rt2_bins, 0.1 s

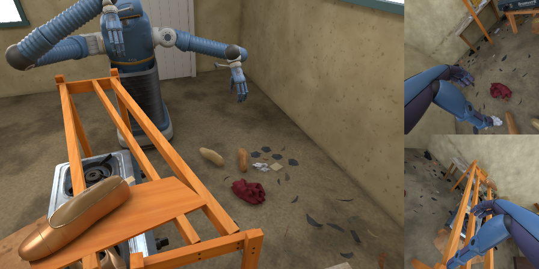R 632 -28 910, 0 0 -100, 100 0 0, 116, tips 15 -27 139, 23 111 142, 6 111 142, -11 111 137. L 690 532 608, -1 -1 -100, -100 -7 1, 96, tips 15 14 142, 23 -97 142, 6 -96 142, -10 -97 137. Camera 1880 34 1290, -78 20 -60, 26 97 -2

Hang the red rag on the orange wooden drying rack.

0 128 128 128 128 128 128 0 128 128 128 128 128 128 128 128 128 128 128 128 135 128 111 128 129 131 86 128 125 128 128 130 128 128 131 128 128 130 128
